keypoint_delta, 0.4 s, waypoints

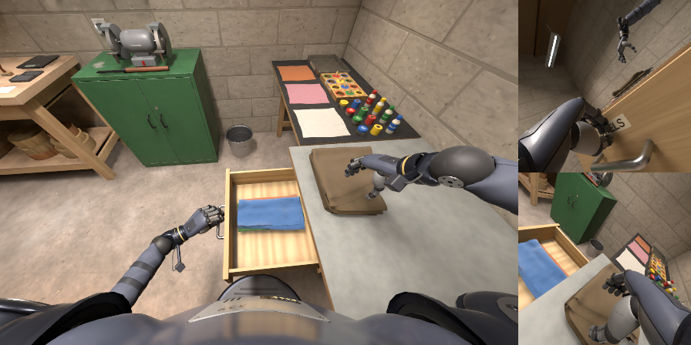R 295 425 282, -1 100 0, -34 0 94, 70, tips 15 4 124, 21 89 126, 4 89 125, -12 90 122, -27 88 110. L -148 662 271, 68 57 45, -48 82 -31, 4, tips 15 -36 125, 21 -52 123, 4 -57 125, -13 -57 122, -28 -60 109. Base. Head 0 53. Camera 1398, 0 79 61, 100 0 0

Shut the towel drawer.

R501501500501500496498499504i500501500m500500500r500500500l499504499 L560500510496506497504494503t500501500i502483504l500501500 E500500
